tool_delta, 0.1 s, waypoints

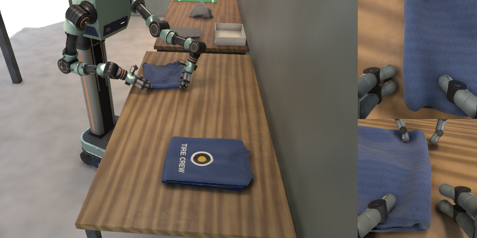R -170 896 1601, 86 48 13, 19 -8 -98, 55, tips 0 -37 146, 12 36 147, -12 35 147. L 22 896 1628, -37 93 -6, -14 1 99, 55, tips 0 36 146, 12 -36 147, -12 -35 147. Base. Camera 924, 0 58 82, 100 0 0

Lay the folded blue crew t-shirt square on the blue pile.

R495499502500501499499t500500500i500500500m500500500 L497500506499500500500t500501500i500501500m500499500 B499500500
